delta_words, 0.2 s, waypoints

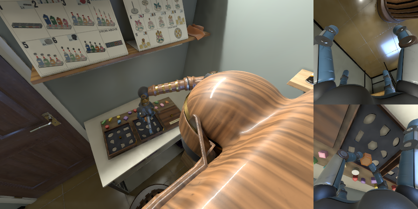R -83 764 556, 0 100 1, -96 0 -29, 34, tips 0 -26 179, 138 0 165, 0 28 179, -138 0 164. L -458 591 -491, 0 100 0, 68 0 73, 195, tips 0 110 179, 110 0 179, 0 -110 179, -110 0 179. Base. Head -47 47. Camera 855, 0 73 68, 100 0 0

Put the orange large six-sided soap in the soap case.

R right 8 down 7 near 27 tipnear 1 ccw 1 close 3t500502499i505500495m500499499r495500495 L right 0 tipaway 0 B500500500 E500500
